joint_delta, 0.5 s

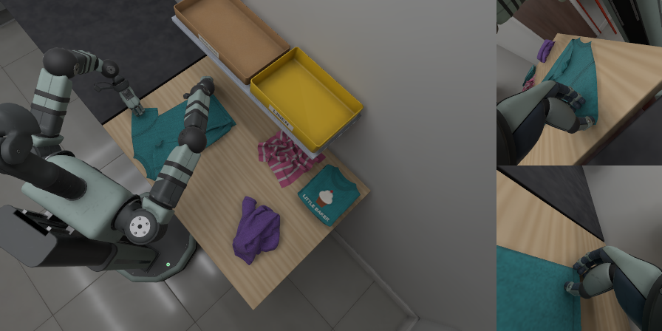R joints 100 -2 47 46 25 -17 -55, 686 11 835, 4 0 -100, 82 58 4, 26, tips 12 20 105, 17 59 105, 4 59 105, -10 59 102. L joints 124 6 -25 95 -66 -39 -91, 431 211 837, -1 -3 -100, 32 95 -4, 27, tips 13 -20 105, 18 -59 105, 3 -59 105, -10 -59 102. Torso joints 651. Base. Camera 119 -484 1963, 30 12 -95, 52 -85 6

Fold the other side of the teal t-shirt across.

R491495496488496498499500t500500500i500501500m500500500r500500500 L490501502495503504497500t500500500i500500500m500500500r500500500
